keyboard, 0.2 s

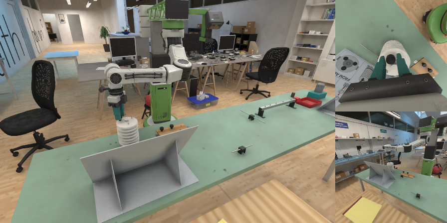R -246 420 776, 0 100 0, 22 0 98, 31. Base. Camera 616, 0 45 89, 100 0 0

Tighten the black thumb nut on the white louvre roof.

> q17 x31
